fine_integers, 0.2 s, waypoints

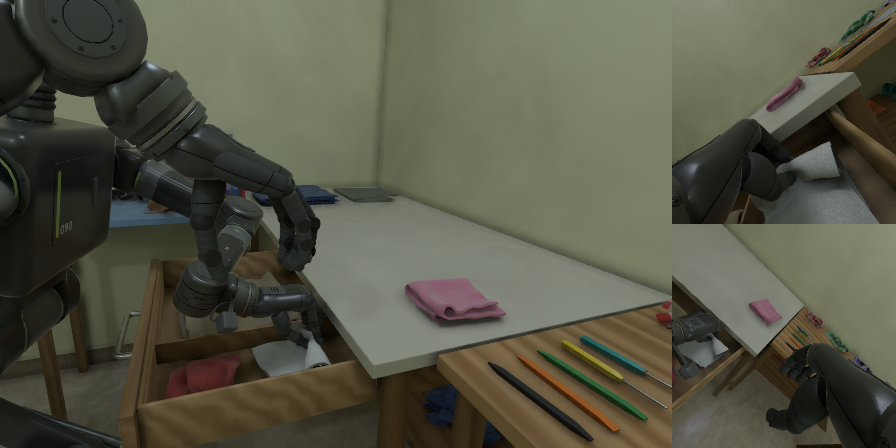R 440 -340 1002, 8 4 -100, 91 41 9, 53, tips 15 13 125, 21 81 126, 4 81 125, -13 81 121, -27 82 110. L 521 -88 756, 49 12 -86, -84 -22 -50, 4, tips 15 -31 124, 22 -51 126, 2 -49 127, -12 -47 122, -28 -49 109. Base. Camera 474 -700 1139, 13 96 -26, 99 -12 4
44027,-33987,100210,16734,26028,1172,5282,1481,1282,12460,2066,8069,12554,378,8057,12509,-1300,8084,12124,-2723,8214,10964,52103,-8750,75648,-21310,16485,-4507,361,1490,-3123,12402,2155,-5054,12573,173,-4914,12698,-1216,-4712,12201,-2762,-4926,10874,0,0,0

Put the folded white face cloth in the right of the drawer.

44025,-33975,100214,16729,26022,1163,5260,1462,1276,12462,2063,8061,12479,379,8049,12510,-1298,8099,12126,-2721,8229,10962,52114,-8753,75643,-21303,16470,-4518,0,1790,-5723,11402,1955,-3904,12023,423,-4364,12198,-1266,-5162,12251,-2862,-5376,11024,5,-1,0
